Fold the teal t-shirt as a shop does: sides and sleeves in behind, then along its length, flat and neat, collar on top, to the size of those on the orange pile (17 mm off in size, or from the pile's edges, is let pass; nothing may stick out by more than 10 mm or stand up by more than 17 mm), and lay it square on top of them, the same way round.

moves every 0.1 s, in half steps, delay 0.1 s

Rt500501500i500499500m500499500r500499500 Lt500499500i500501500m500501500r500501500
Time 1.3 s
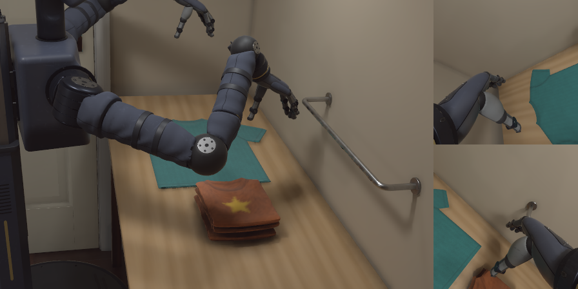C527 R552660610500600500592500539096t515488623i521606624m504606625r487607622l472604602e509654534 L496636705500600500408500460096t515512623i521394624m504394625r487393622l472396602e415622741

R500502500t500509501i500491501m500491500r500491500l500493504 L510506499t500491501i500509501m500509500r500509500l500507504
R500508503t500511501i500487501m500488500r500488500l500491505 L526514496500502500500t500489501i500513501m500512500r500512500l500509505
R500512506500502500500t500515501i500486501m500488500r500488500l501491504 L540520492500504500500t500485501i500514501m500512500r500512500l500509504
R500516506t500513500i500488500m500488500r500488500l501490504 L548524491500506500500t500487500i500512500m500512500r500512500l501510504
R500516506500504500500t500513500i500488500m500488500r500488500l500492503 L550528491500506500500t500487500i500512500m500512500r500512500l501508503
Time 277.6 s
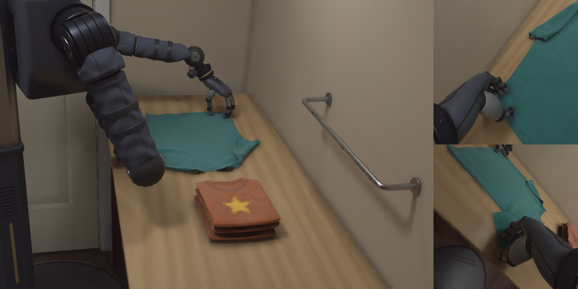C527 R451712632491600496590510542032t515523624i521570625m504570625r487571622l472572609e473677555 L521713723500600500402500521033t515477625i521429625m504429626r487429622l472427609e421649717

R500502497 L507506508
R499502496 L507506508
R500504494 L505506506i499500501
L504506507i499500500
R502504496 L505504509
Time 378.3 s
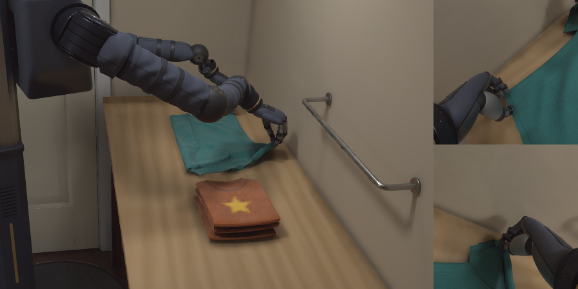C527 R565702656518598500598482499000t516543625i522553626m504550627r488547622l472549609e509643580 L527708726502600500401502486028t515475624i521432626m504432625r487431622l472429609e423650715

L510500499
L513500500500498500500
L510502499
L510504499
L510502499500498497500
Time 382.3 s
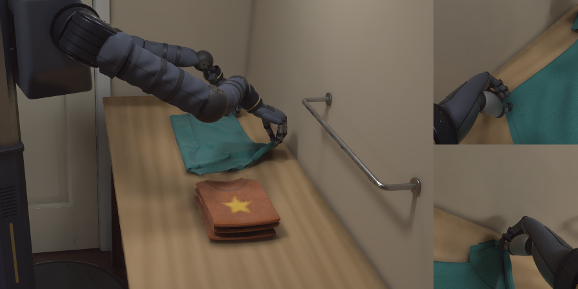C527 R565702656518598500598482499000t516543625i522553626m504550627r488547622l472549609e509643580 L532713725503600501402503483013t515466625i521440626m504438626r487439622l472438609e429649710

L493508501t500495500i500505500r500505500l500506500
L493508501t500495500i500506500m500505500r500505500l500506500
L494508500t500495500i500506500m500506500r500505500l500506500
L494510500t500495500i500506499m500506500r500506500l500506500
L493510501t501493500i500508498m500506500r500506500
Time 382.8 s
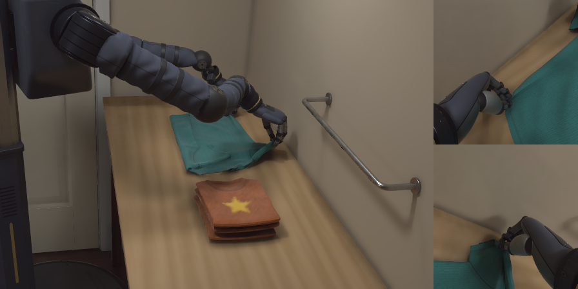C527 R565702656518598500598482499000t516543625i522553626m504550627r488547622l472549609e509643580 L531713725504600501402504483001t514461625i521446626m504445626r487446622l472447610e428650711

L493510501t501496500i500505499m500507499r500505500
L493512501t502487495i499510496m500506497
Lt504469486i497521491m501513494
Lt507452473i496528486m502516491
Lt507449471i496529485m502517491
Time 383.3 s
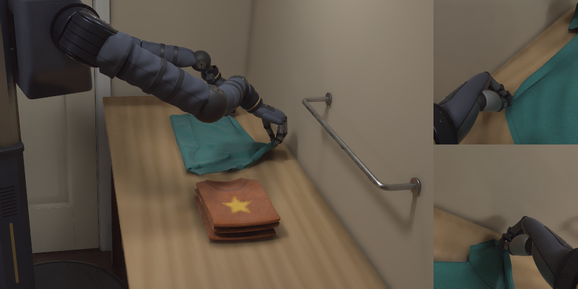C527 R565702656518598500598482499000t516543625i522553626m504550627r488547622l472549609e509643580 L530713725504600501402504483000t514460626i522449626m504448627r487453622l472451610e427651711

L496510501
Li497524486m503515491
Lm503516491
hold
Li496524486
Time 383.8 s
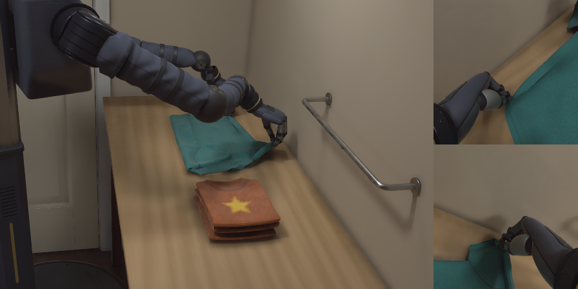C527 R565702656518598500598482499000t516543625i522553626m504550627r488547622l472549609e509643580 L530713725504600501402504483000t513453624i521453625m503448627r487453622l472451610e427651711

hold
R497494500500496500500 L497506503500500500500
R490484498500492497500 L496502501500500497500
R487476498502490496500 L494498500500500494500
R486476496502488496500 L493494501500500494500
R485476495499488496500 L493490501502500493500
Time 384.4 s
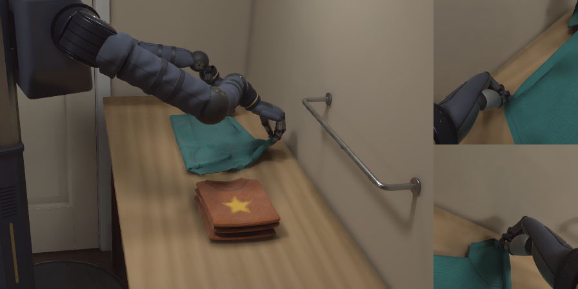C527 R563699656520598502598480504000t516543625i522553626m504550627r488547622l472549609e510642577 L529712725507600501402507483000t513452624i522453625m503448627r487453622l472451610e424652712

R482478494499488496500 L494488500502500493500
R482480494502488496500 L495490497500498494500
R479482494502488496500 L493492498502498493500
R479482494500488497500 L493492498502500493500
R476484494500488497500 L494492500502500493500
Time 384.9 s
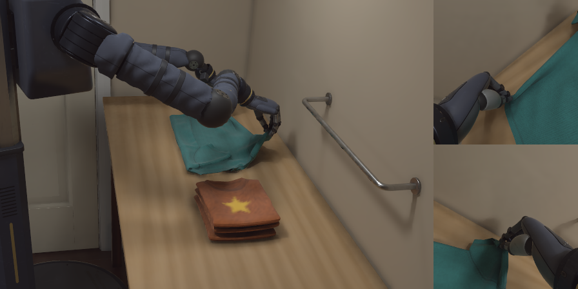C527 R558693655524597505596476515000t515543625i522553626m504550627r488547622l472549609e512641569 L528710725513599503402513482000t513451624i522453625m503448627r487453622l472451610e419654714

R476484494502488496500 L493492501500500494500
R476486494502488496500 L492492499500500494500
R476486494502488496500e503490476 L493492498502500493500
R475488492500488497500 L490494498502500493500
R474488494500488497500 L490494498501500492500
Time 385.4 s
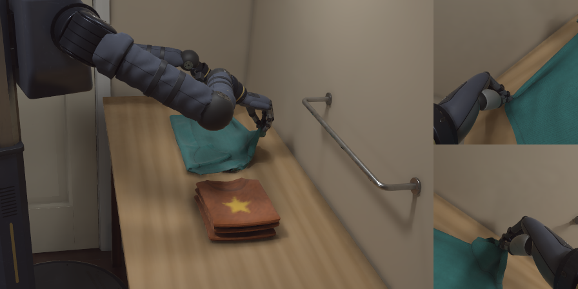C527 R552689653526596508593472526000t515543625i522553626m504550627r488547622l472549609e512640563 L526708725519598504403519482000t513451624i522453625m503448627r487453622l472451610e415656716

R472490492502488496500 L490496498499498493500
R472492492502488496500 L490496498500498494500
R471492491500488497500 L490494498502500493500
R469492492502488496500 L489496499502500493500
R469494492502488496500 L487498498502500493500
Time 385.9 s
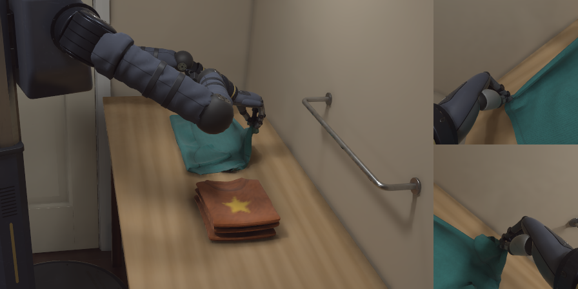C527 R544686651528595512588469535000t515543625i522552626m504550627r488547622l472549609e512639556 L524706724525597505405525482000t513451624i522453625m503448627r487453622l472451610e409658716

R467498492500488497500 L489498496500500494500
R468498490499488496500e499494480 L487498498500498494500
R468498490502488496500e499494480 L489496499502498493500
R467498492503488497500 L487500498502500493500
R467502492503490497500 L489500496502500493500
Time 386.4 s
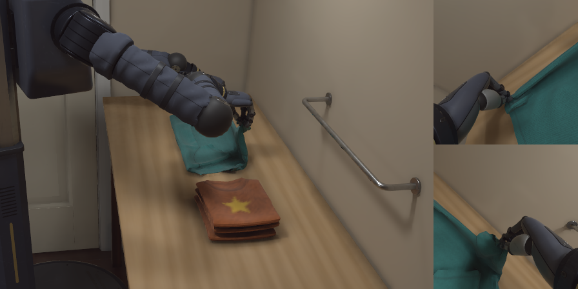C527 R536685649530594517583465544000t515543625i522552626m504550627r488547622l472549609e511638550 L521706724531595506407531481000t513451624i522453625m503448627r487453622l472451610e404661716

R469502492503488497500 L490502498502500493500
R471506491503488497500 L490502498502500493500
R471506491503488497500 L490502498500498494500
R471506491503488497500 L490500498502498493500
R472508492503488497500 L490500498502500493500
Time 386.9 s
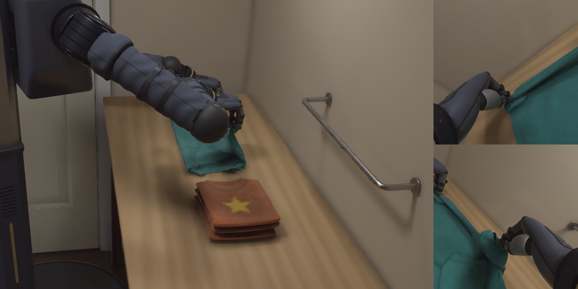C527 R528686647531592522576462552000t515543625i522552626m504550627r488547622l472549609e509639545 L518706723536593508409537481000t513451624i522453625m503448627r487453622l472451610e399664715

R475510492502488496500 L490502498502500493500
R475510492502488496500 L490502498502500493500
R475514492503488497500e494498484 L492504497502498493500
R475514492503488497500 L490502498502498493500
R478514493503488497500 L492504497499500493500
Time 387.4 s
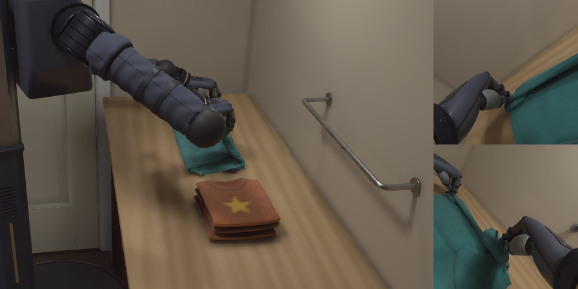C527 R521689645531591528569458559000t515543625i522552626m504550627r488547622l472549609e507640540 L516706722542590510412543481000t513451624i522453625m503448627r487453622l472451610e395667713

R478516493503488497500 L492504499501500492500
R479516494503488497500 L492504499502500493500
R481518493503488497500 L492502497502500493500
R482520492503488497500 L493502498502498493500
R482522492503490497500 L493504498502498493500
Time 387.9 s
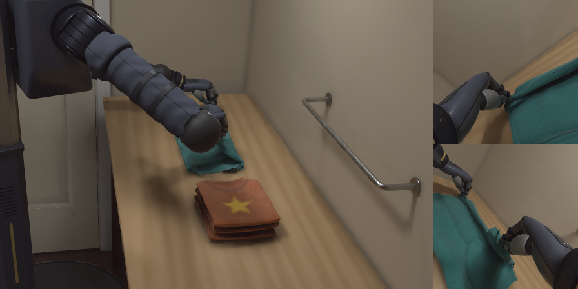C527 R515694644530589533561455565000t515543625i522552626m504550627r488547622l472549609e505640535 L514707722548587510415549481000t513451624i522453625m503448627r487453622l472451610e391670710

R484522493503488497500 L493506498502498493500
R485524495503488497500 L493506498502500493500
R485526495503488497500 L493506498502500493500
R485526495502488496500 L492504499502498493500
R486528493503488497500e495504494 L493506498500498494500
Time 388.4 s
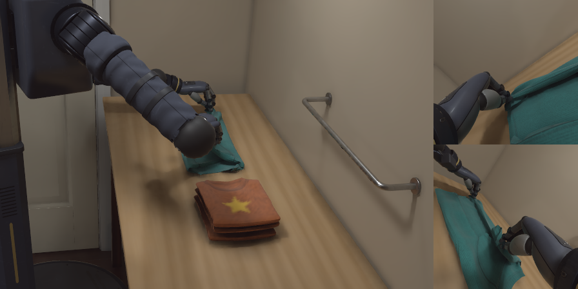C527 R511700642528588539553452570000t515543625i522552626m504550627r488547622l472549609e502642532 L512708722553584512418555481000t513451624i522453625m503448627r487453622l472451610e388673706

R489528493503488497500 L494504500502500493500
R493522495502492499500 L496506498
R496510498 L499502498500500497500
hold
hold
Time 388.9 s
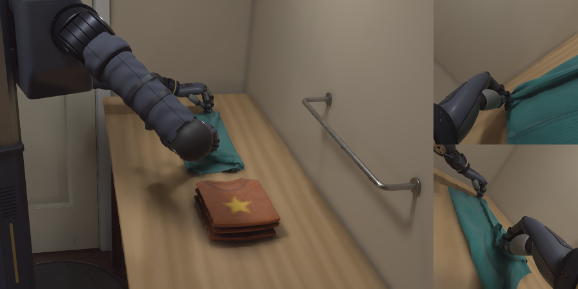C527 R509705641527587542547450573000t515543625i522552626m504550627r488547622l472549609e500644531 L512709721557581513421558481000t513451624i522453625m503448627r487453622l472451610e386675703

hold
hold
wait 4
L504492502500500503500
L510482502498500507500
L513476502498500510500
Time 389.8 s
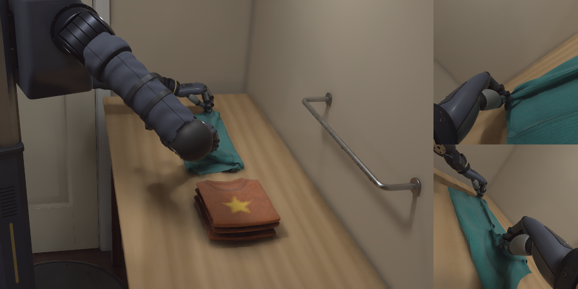C527 R509705641527587542547450573000t515543625i522552626m504550627r488547622l472549609e500644531 L512709721556582513420558481000t513451624i522453625m503448627r487453622l472451610e386675703

L514474504498500510500
L517474504498500510500
L518474503498500513500
L518476503496500514500e527470532
L518478503498500513500
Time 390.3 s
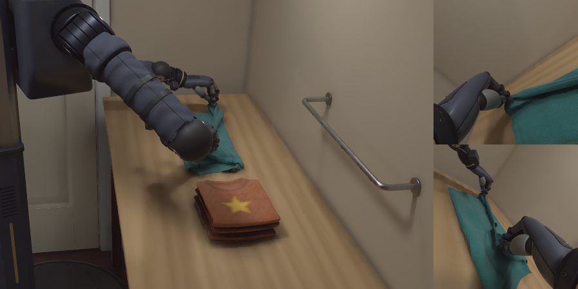C527 R509705641527587542547450573000t515543625i522552626m504550627r488547622l472549609e500644531 L516702722548587511415549480000t513451624i522453625m503448627r487453622l472451610e392670710

L518482506498500513500
L517484504496500511500
L515486505498500510500
L511492501498502507500
L502496499500500503500
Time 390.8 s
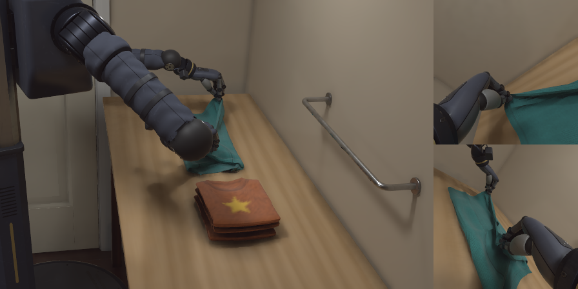C527 R509705641527587542547450573000t515543625i522552626m504550627r488547622l472549609e500643531 L520698723538592509411539479000t513451624i522453625m503448627r487453622l472451610e399664715

L489500499502500496500
L482502497502500493500
L479502497502500493500
R499500498502498499500 L479504494502500490500
L479508494502500490500
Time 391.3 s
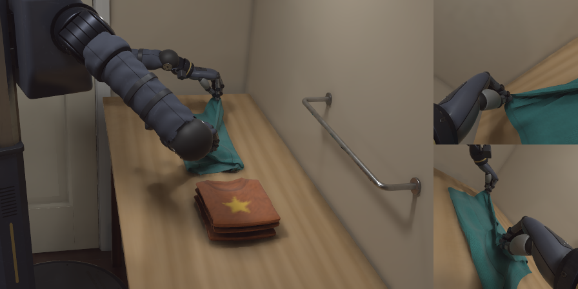C527 R508705641527587542547450573000t515543625i522552626m504550627r488547622l472549609e500643531 L517698723540591510411541479000t513451624i522453625m503448627r487453622l472451610e396665715

R499502498 L476508494502500490500
R497500500502498499500 L476508494504500489500
R496500498502496499500 L476512497504500489500
R497502497 L478512495501500489500
R497504497500496500500 L478514495501500489500
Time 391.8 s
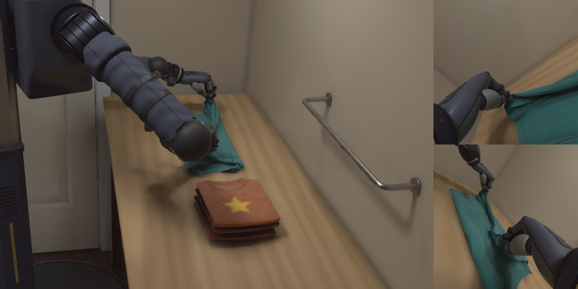C527 R508705641527586543545449573000t515543625i522552626m504550627r488547622l472549609e500644530 L512700721549586512416550480000t513451624i522453625m503448627r487453622l472451610e387669711

R497502497502496499500 L479516494504500489500
R497502497 L480516496504500489500
R496502495502498499500 L483516496504500489500
R496502498502496499500 L485518497502500490500
R497502497 L486518496502500490500
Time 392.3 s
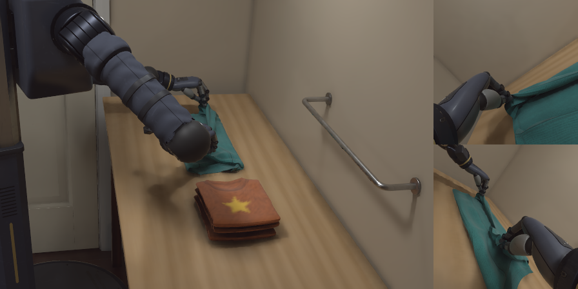C527 R507706640526585545543448574000t515543625i522552626m504550627r488547622l472549609e499644529 L507703720558581514422559482000t513451624i522453625m503448627r487453622l472451610e380674704

R497502497502498499500 L487516498502500490500
R497502497502498499500 L489516496502500490500
L490514498502498493500
R499500498500498500500 L492514499502498496500
L496508501500500497500
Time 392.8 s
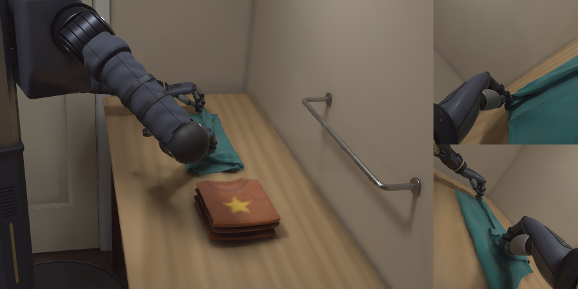C527 R507707640526585546541447574000t515543625i522552626m504550627r488547622l472549609e498644528 L504708719564575515427566483000t513451624i522453624m503448627r487453622l472451610e377678697

hold
hold
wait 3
L502498499
hold
hold
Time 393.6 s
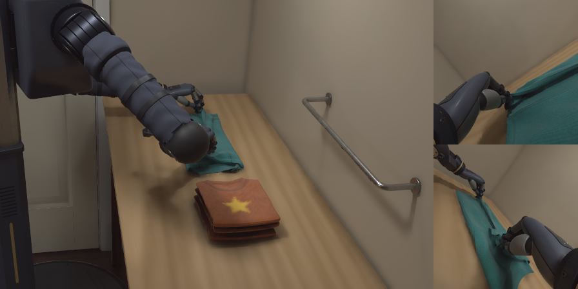C527 R506707640526585546541447574000t515543625i522552626m504550627r488547622l472549609e498644528 L503708719565575515427567483000t513451624i522453624m503448627r487453622l472451610e377678696

hold
Rt506541476i497478489m501487492r500502500l500502500 L498498501t508463478i496520489m503515492r500498500l500498500
R497500500t503519490i498493495m500500496r499509501l499510501 L497498500t504486492i499503498m502502496r500492500l499491501
R496500498t501491499i499511500m500517501r499521502l499517501 L497498500t503514500i499485501m502487499r499482500l499481500
R496498498t500481500i500518501m500515500r500516500l500518500 L497498500t502527502i499479501m503484499r499480500l500480500
Rt501477500i499516499m501516499l501511500 L494498500t503530502m502484499r501486500l501486499
R497498500t500484500i500510499m500508498r501506499l501508499 Lt501520501m501491499r501492500l501493499
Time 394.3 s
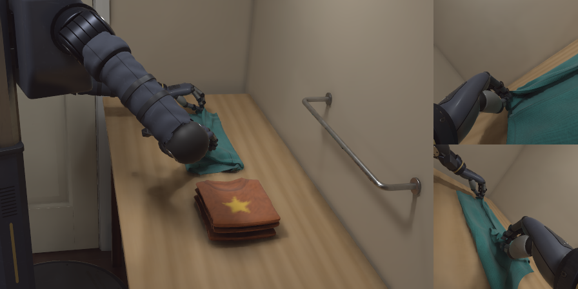C527 R506706639526585546541447574009t515538624i521561626m504562627r487564623l471564610e498644527 L503708719565575515427567483004t514459623i521442625m503438626r487438622l471435610e376678696

R496498498t500495500i500502499m500504499 L497498500t500505500i500496500m500497500
Ri500499500 L497496500m500501500
R495498497498500501500 L494496500500504503500
R490496498494500502500t500501500 L492496499501506507500
R489492499493500504500 L489494499501508510500t500499500
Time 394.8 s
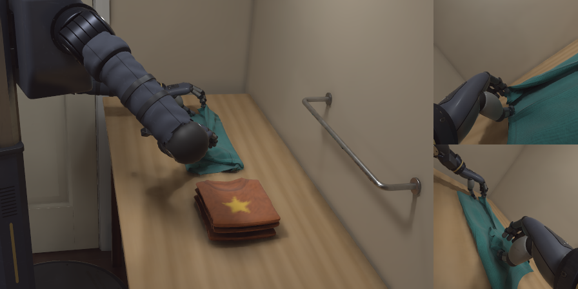C527 R505706639525585546541447575031t515524624i521570625m504570625r488570622l472571609e498643527 L502708719564575514427566483031t515477625i521431626m504430625r487430622l472428609e375677698

R489490499493500504500 L486494499498510513500
R489488499493500504500 L486490499497510515500
R489488499491500505500 L486490499497512515500
R489484502490500506500 L486486499497512515500
R490480503490500506500 L487484500499512517500
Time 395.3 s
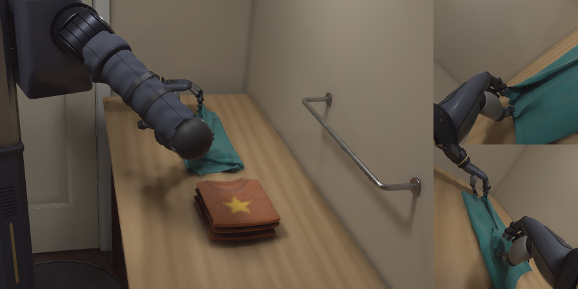C527 R502704638522589540543454578031t515524624i521569625m504570625r488570622l472572609e500641528 L498706718556582509418557490030t515476625i521431626m504430625r487430622l472428609e372668712

R492478507490500506500 L487482500499514517500
R492478507490500506500 L487480500497514515500
R494478508491500505500 L490480501499512514500
R495478510493498504500 L493482501499510514500
R497480508493498504500 L493482501499508511500e514446538
